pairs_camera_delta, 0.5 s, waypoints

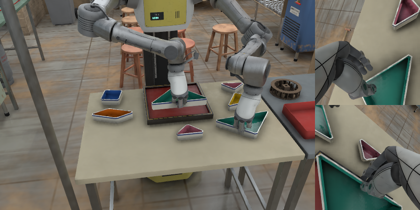R 94 -13 1161, -1 56 83, 12 83 -55, 0, tips 17 41 134, 25 57 136, 8 57 135, -11 47 60. L 333 65 1077, 28 50 82, 45 -82 35, 32, tips 15 -26 134, 26 -74 135, 6 -75 135, -11 -43 71. Base. Camera 746, -4 -83 -56

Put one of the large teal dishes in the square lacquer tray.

R: position x=+1 y=+5 z=+6 rotation rx=-0.3 ry=+0.2 rz=+0.6 thumb thumb_x=+2 thumb_y=+22 thumb_z=-9 index index_x=-2 index_y=-10 index_z=-4 middle middle_x=-2 middle_y=-10 middle_z=-5 ring ring_x=+0 ring_y=-1 ring_z=+0 | L: position x=+0 y=+0 z=+0 grip=+1 thumb thumb_x=+0 thumb_y=+0 thumb_z=+0 index index_x=+0 index_y=+0 index_z=+0 middle middle_x=+0 middle_y=+0 middle_z=+0 ring ring_x=+0 ring_y=+0 ring_z=+0 | base forward=+0 left=+0 turn_left=+0.0
